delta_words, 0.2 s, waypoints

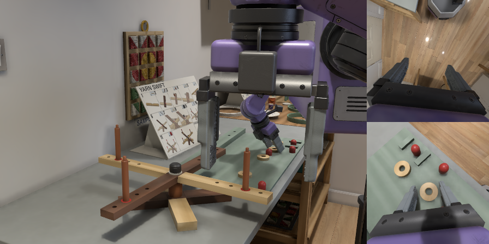R 363 461 1465, 51 82 27, 48 0 -88, 56. L 78 136 382, 0 100 0, 95 0 -32, 94. Base. Camera 490, 0 24 97, 100 0 0

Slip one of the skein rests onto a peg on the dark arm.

R down 1 tipaway 0 close 40 L near 1 tipaway 0 B500500500
